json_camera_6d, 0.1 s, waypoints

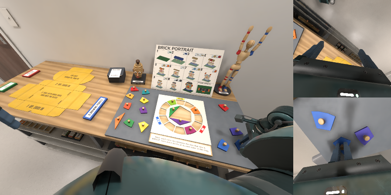R 436 210 495, 1 71 71, 37 -66 65, 11. L -455 92 321, 0 71 71, -97 17 -17, 110. Base. Camera 534, 0 -71 -71
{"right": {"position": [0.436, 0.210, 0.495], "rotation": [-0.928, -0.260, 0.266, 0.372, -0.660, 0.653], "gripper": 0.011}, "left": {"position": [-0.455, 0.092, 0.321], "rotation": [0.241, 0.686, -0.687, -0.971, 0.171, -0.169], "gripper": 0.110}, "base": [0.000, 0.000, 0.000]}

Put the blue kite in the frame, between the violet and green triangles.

{"right": {"position": [0.431, 0.199, 0.492], "rotation": [-0.929, -0.262, 0.262, 0.370, -0.659, 0.655], "gripper": 0.000}, "left": {"position": [-0.455, 0.092, 0.321], "rotation": [0.241, 0.686, -0.687, -0.971, 0.171, -0.169], "gripper": 0.110}, "base": [0.000, 0.000, 0.000]}
